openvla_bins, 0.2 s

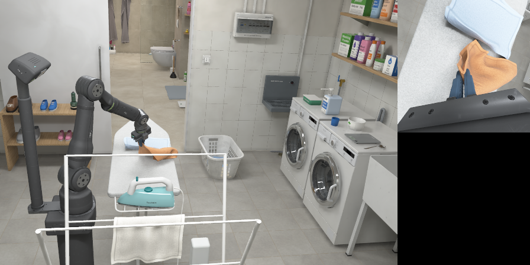R -336 66 2161, -8 67 74, 71 -48 52, 6. Camera 1928, 7 -92 -39

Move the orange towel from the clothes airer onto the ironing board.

111 151 119 130 136 122 12
